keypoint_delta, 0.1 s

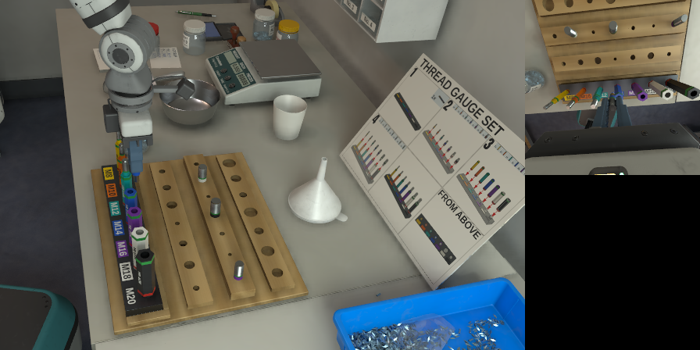R -160 609 753, 0 100 1, 31 1 -95, 13. Base. Camera 782, 7 63 77, 99 -10 0

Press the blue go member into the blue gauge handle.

R493503485503501486495500510 B500500500
